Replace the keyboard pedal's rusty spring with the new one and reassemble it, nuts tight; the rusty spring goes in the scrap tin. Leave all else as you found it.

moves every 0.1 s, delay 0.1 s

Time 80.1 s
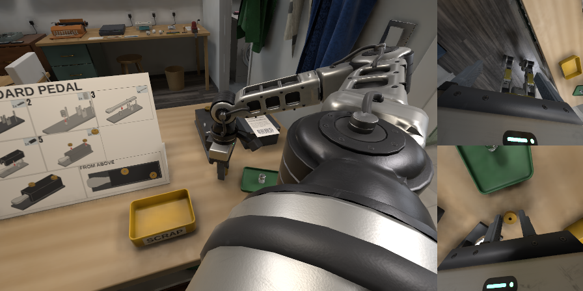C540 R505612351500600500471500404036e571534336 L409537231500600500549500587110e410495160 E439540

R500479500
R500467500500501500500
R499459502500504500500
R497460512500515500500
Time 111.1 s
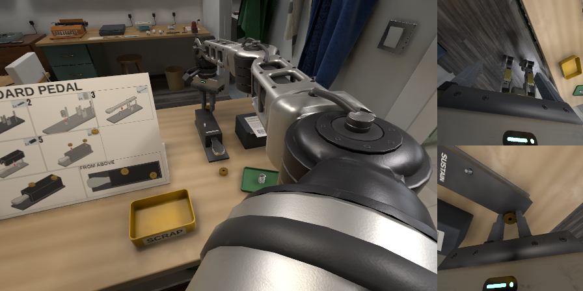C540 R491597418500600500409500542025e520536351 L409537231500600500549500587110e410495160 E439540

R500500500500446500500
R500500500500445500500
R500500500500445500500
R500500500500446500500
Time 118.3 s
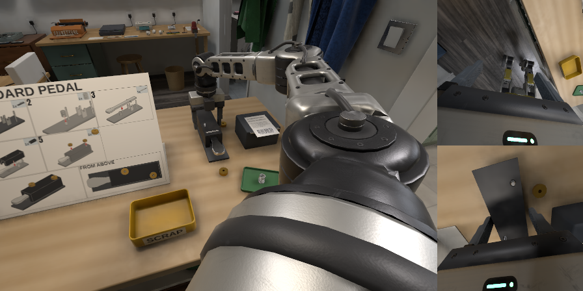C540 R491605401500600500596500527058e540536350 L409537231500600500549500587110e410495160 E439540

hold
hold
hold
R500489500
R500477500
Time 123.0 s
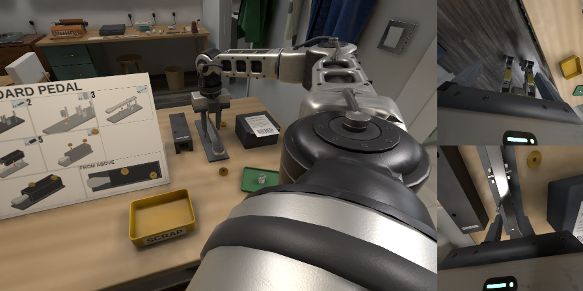C540 R495600388500600500596500527033e553534346 L409537231500600500549500587110e410495160 E439540

R500512500
R500507500
R500502500
hold
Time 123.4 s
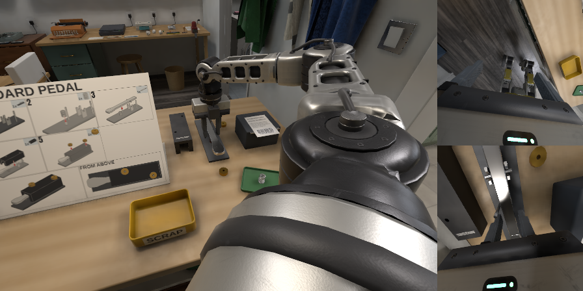C540 R495604388500600500596500527033e552534347 L409537231500600500549500587110e410495160 E439540

R500499500500500500477
R500500500
hold
hold
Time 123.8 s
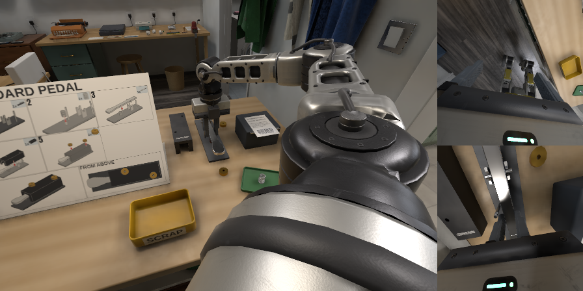C540 R495604388500600500596500527021e553534347 L409537231500600500549500587110e410495160 E439540

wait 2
R500488500
R500475500
R500462498
R499457493499499500500
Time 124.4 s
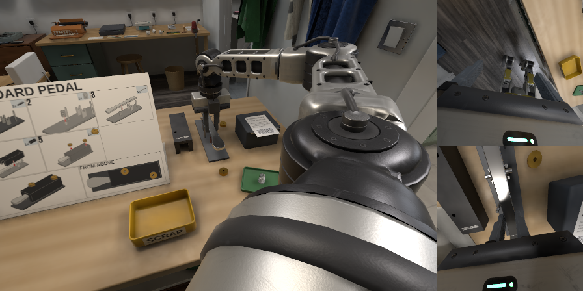C540 R495595388500600500596500527021e554533346 L409537231500600500549500587110e410495160 E439540

R499462479499497500500
R499472465500494500500
R499485454500492500500
R498495449500492500500
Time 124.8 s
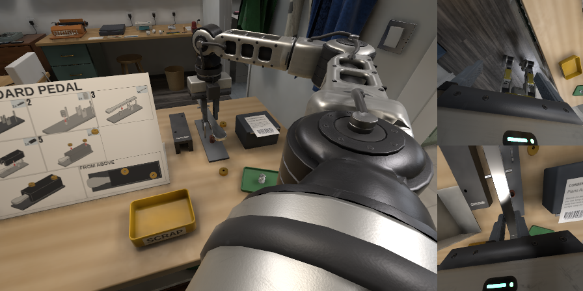C540 R495583377500600501594500533021e558532344 L409537231500600500549500587110e410495160 E439540

R498500446499491500500
R498501446499491500500e511503494
R499506448499492500500e508504495 Le500503500
R499513452499492500500e505502498
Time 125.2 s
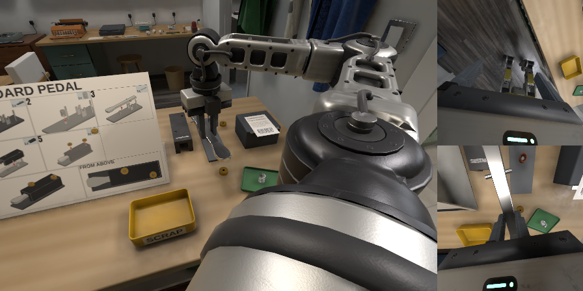C540 R494582355500600501589500545021e564532341 L409537231500600500549500587110e410495160 E439540

R499524465499494500500e502500500
R499535479499497500500
R499541490
R500542496500499500500
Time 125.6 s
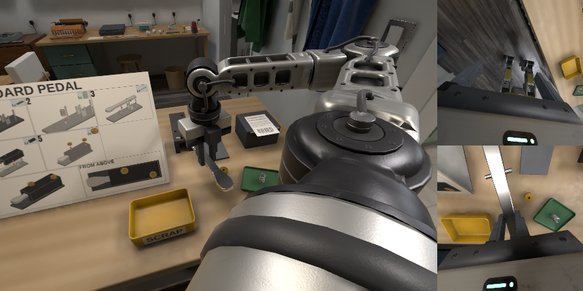C540 R494594342500600500586500551021e566532340 L409537231500600500549500587110e410495160 E439540

R500538500
R500532500
R500523500
R500514500
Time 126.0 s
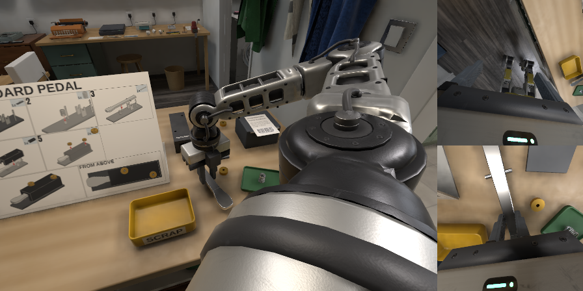C540 R493610341500600500586500552021e563533342 L409537231500600500549500587110e410495160 E439540

R500506500
hold
hold
R500501500500500500512
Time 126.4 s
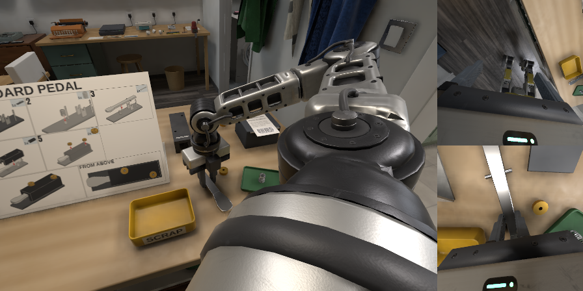C540 R493612341500600500586500552021e562533343 L409537231500600500549500587110e410495160 E439540

hold
hold
hold
R500494500
R500484500
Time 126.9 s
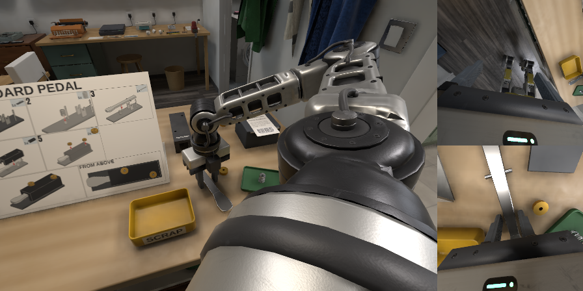C540 R493612341500600500586500552033e561533343 L409537231500600500549500587110e410495160 E439540

R500473502
R500465507
R501466517
R502475531
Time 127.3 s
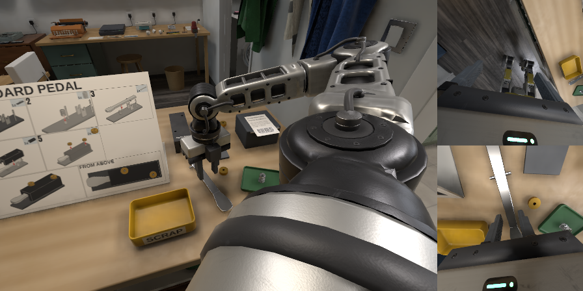C540 R493602343500600500586500552033e564532341 L409537231500600500549500587110e410495160 E439540

R502486542
R502495547
R502499549
R502500549
